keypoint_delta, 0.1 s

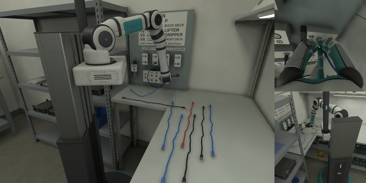R 243 387 1288, 16 27 95, -69 71 -8, 10, tips 0 -13 147, 12 -4 147, 8 10 146, -8 11 147, -12 -4 147. Base. Camera 530, -1 37 93, 100 2 0

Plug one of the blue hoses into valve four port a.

R501500503495504499509489501t500500500i500500500m486495493r513495494l500500500 B500500500
